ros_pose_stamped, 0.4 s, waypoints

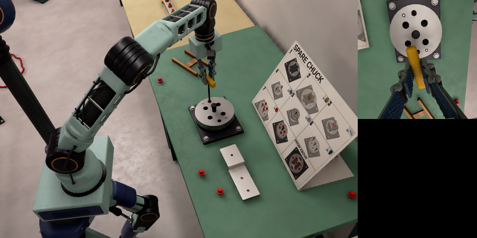R 478 318 181, 0 1 -100, -92 -38 0, 17. Base. Camera 416 -611 1015, -5 66 -75, 99 -6 -12
pose: {position: {x: 0.4784, y: 0.3176, z: 0.1806}, orientation: {x: -0.831, y: 0.556, z: 0.003, w: 0.003}}
gripper: {position: 0.0171}
base: {forward: 0.0000, left: 0.0000, turn_left: 0.000}

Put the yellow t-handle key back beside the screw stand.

pose: {position: {x: 0.4865, y: 0.2870, z: 0.2306}, orientation: {x: -0.832, y: 0.554, z: 0.001, w: 0.004}}
gripper: {position: 0.0000}
base: {forward: 0.0002, left: -0.0002, turn_left: 0.000}
